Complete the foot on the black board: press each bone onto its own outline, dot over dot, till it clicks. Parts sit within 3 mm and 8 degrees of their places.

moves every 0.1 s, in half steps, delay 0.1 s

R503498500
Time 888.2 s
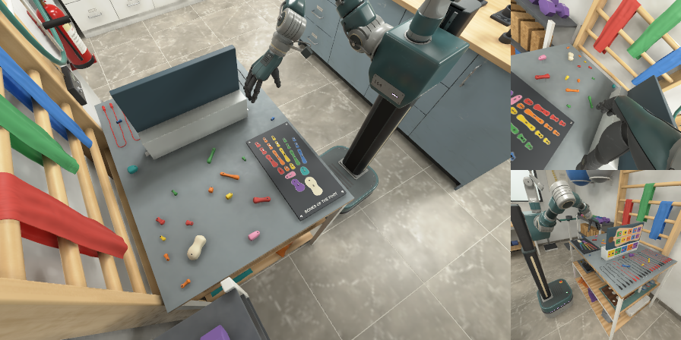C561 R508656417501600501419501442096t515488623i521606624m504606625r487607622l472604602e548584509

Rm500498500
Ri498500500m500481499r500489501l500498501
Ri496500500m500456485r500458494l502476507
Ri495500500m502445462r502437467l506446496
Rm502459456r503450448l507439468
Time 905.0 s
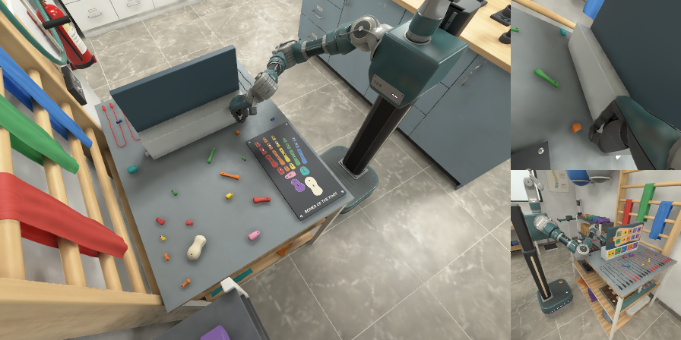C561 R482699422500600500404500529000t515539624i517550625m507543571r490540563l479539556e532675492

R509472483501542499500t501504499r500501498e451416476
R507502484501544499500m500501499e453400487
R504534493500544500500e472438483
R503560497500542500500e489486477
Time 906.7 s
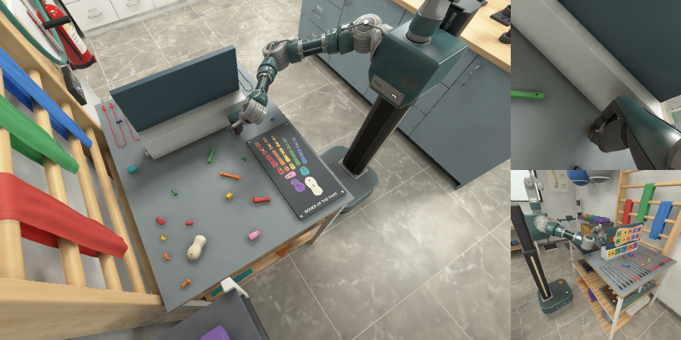C561 R478711415500600500434500575000t514540624i517551625m507544568r490541560l478540555e521662475

R506508503
R508508503t501503498i501498499
R510508504
R511508506
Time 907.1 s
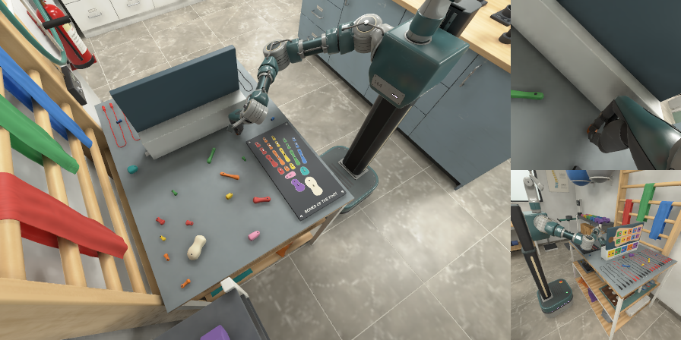C561 R479711416499600500434500575000t515539624i518550625m507544568r490541560l478540555e521663476

R510508507t500503499
R510508507
R511508506
R511508506
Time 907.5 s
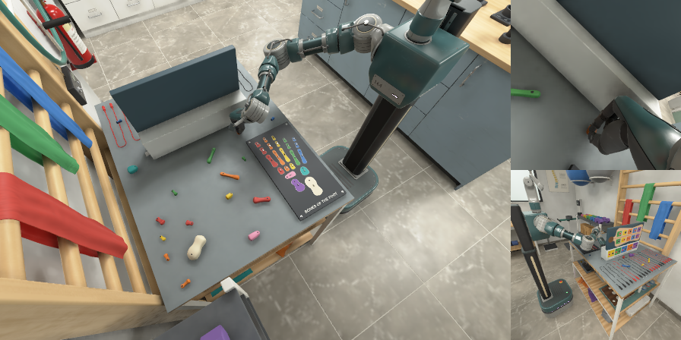C561 R480711417499600500434500575000t514538623i518549625m507544568r490541560l478540555e522663477

R511508506
R511510506i500501500
R511510506
R511508506
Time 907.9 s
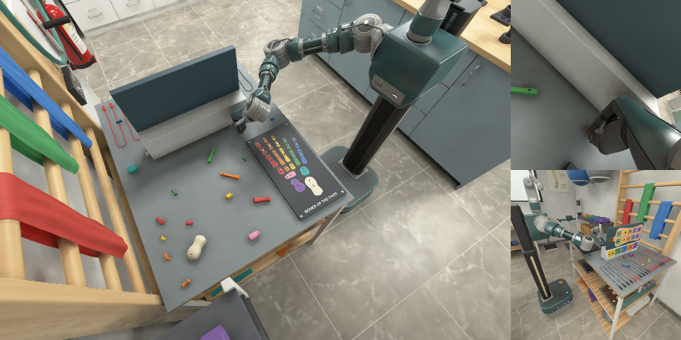C561 R481711418499600499434500575000t514538623i518549624m507544568r490541560l478540555e522663478

R510496507
R510484507
R517474514i500499500e496476518
R527472524e496466530
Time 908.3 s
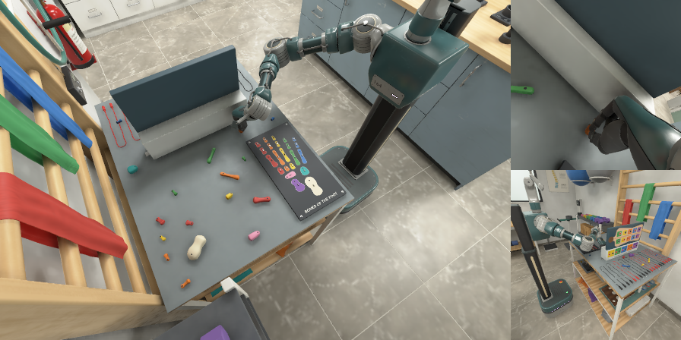C561 R483709419500600500434500575000t514540623i518551625m507544568r490541560l478540555e522663480

R521482521t500498501i499502501m500499506r500499506l501499505e498476524
hold
Rt500499500
Rt500501500i500499500l500500501
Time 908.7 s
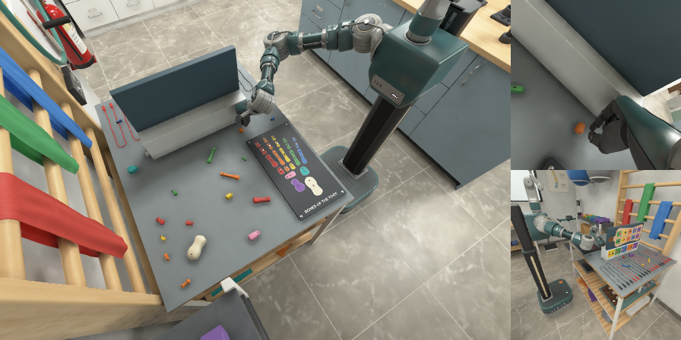C561 R486706423500600500434500575000t514538624i517554626m507543573r490540566l479539559e522658484

R503500497t500502500
R493510484500494500500
R480520472501488499500t501502500i500499499
R483520474500490500500t501503500
